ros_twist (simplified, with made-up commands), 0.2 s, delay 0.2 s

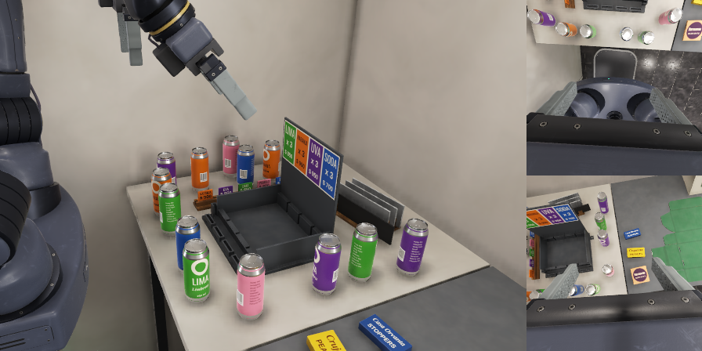R 408 -237 1293, 61 -2 -79, -3 -100 0, 110. L 307 31 1307, 0 0 -100, 0 -100 0, 110. Base. Camera 209 -799 1467, 37 82 -45, 92 -39 4

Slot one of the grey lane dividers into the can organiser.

right_twist: {linear: {x: 0.003, y: -0.001, z: -0.001}, angular: {x: 0.00, y: 0.00, z: 0.00}}
right_gripper: {position: 0.110}
left_twist: {linear: {x: 0.003, y: -0.001, z: -0.001}, angular: {x: 0.00, y: 0.00, z: 0.00}}
left_gripper: {position: 0.110}
cmd_vel: {linear: {x: 0.052, y: 0.043}, angular: {z: -0.63}}
